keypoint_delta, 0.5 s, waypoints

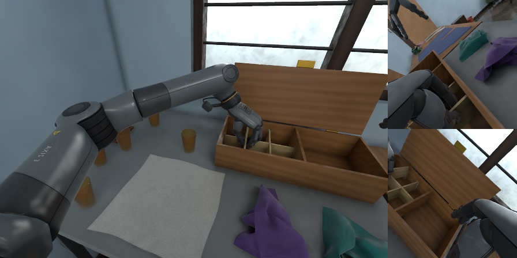R 447 212 274, -1 100 -1, 13 1 99, 96, tips 17 -13 122, 29 106 123, 6 107 125, -18 107 121. L 169 354 433, 8 100 -2, -89 8 45, 0, tips 17 -38 123, 24 -54 125, 6 -52 124, -13 -50 120. Base. Head 17 34. Camera 439, 0 56 83, 100 0 0

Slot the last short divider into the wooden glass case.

R500500500 L500505500t502478491i499516493m500506497r500503498
